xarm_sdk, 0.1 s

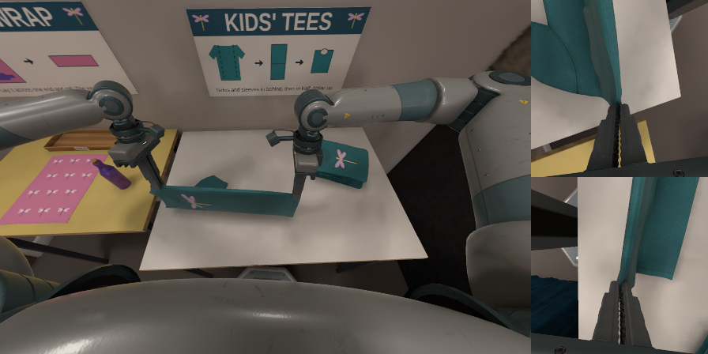R 392 -77 186, -25 0 -97, 97 -1 -25, 3. L 404 365 187, -25 0 -97, -97 1 25, 4. Base. Head 3 56. Camera 126 5 671, 56 3 -83, 5 -100 0
right.set_servo_cartesian([391.8, -77.5, 186.2, -165.2, 0.0, 89.2])
right.set_gripper_position(23)
left.set_servo_cartesian([403.7, 365.2, 187.1, 165.4, 0.1, -90.7])
left.set_gripper_position(27)
base.move(0.0, 0.0, 0.0)
head.move(3.0, 56.0)

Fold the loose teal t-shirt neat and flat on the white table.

right.set_servo_cartesian([405.4, -77.8, 174.4, -164.0, 0.1, 89.2])
right.set_gripper_position(0)
left.set_servo_cartesian([417.8, 364.9, 174.8, 163.8, -0.1, -90.7])
left.set_gripper_position(38)
base.move(0.1, 0.0, 0.0)
